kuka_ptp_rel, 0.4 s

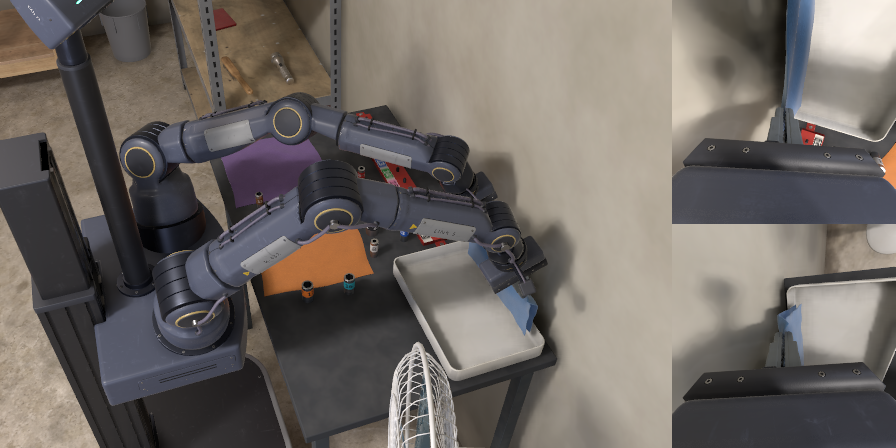R joints 1 44 -15 65 -5 43 79, 679 -334 158, 42 -1 -91, -91 1 -42, 2. L joints -32 79 9 27 -41 68 -48, 680 -140 155, 42 -1 -91, -91 0 -42, 2. Torso joints 504. Base. Camera 44 -1061 1225, 23 67 -70, 94 -33 0

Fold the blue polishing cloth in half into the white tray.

R: GRIP(0.0)
L: PTP_REL {A1 -0.25, A2 -0.19, A3 -0.40, A4 0.69, A5 -0.35, A6 -0.49, A7 0.54}
L: GRIP(0.0)
